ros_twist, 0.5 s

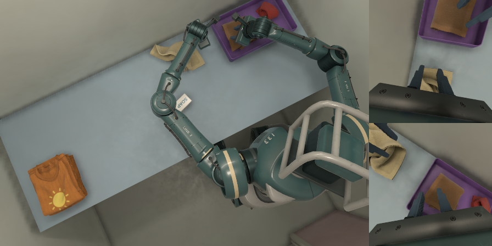R 605 -11 933, 40 20 -89, 79 -56 23, 32. L 622 138 938, 29 -21 -93, -95 -20 -25, 32. Base. Camera 129 351 2061, 13 -4 -99, -25 -97 0

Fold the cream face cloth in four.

right_twist: {linear: {x: -0.056, y: 0.080, z: -0.035}, angular: {x: 0.20, y: 0.17, z: -0.61}}
right_gripper: {position: 0.032}
left_twist: {linear: {x: -0.024, y: 0.109, z: -0.026}, angular: {x: -0.01, y: 0.13, z: 0.00}}
left_gripper: {position: 0.032}
cmd_vel: {linear: {x: 0.000, y: 0.000}, angular: {z: 0.000}}
